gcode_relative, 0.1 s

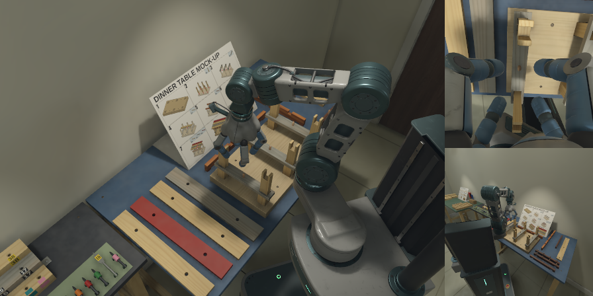R 241 -306 1030, -1 0 -100, -99 12 1, 60, tips 0 -39 157, 40 0 157, 0 39 157, -39 0 158. Base. Camera 488 356 1881, -18 -62 -76, -96 28 0

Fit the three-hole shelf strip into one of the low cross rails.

G91 G1 X9.2 Y-8.9 Z8.9 A0.2 B0.1 C2.4 S60.0
